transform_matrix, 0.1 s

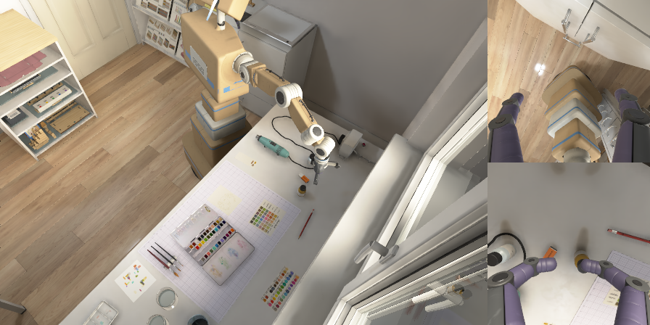R 63 -831 129, 5 -6 -100, -76 -65 0, 30, tips 0 -23 130, 0 23 131. L 265 343 176, 0 0 -100, 77 -64 0, 126, tips 0 75 146, 0 -74 147. Base. Camera -656 -1278 1406, 31 45 -84, 85 -53 2
right matrix: 0.650 -0.758 0.052 0.063 -0.756 -0.652 -0.062 -0.831 0.082 0.001 -0.997 0.129; gripper: 0.030; thumb: 0.000 -0.023 0.130; index: 0.000 0.023 0.131
left matrix: 0.643 0.766 0.000 0.265 0.766 -0.643 -0.002 0.343 -0.002 0.001 -1.000 0.176; gripper: 0.126; thumb: 0.000 0.075 0.146; index: 0.000 -0.074 0.147
base: 0.000 0.000 0.000

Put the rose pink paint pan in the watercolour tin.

right matrix: 0.650 -0.758 0.056 0.063 -0.755 -0.652 -0.063 -0.830 0.085 -0.001 -0.996 0.129; gripper: 0.029
left matrix: 0.643 0.766 0.000 0.264 0.766 -0.643 -0.001 0.344 -0.001 0.001 -1.000 0.176
base: 0.024 0.008 0.065
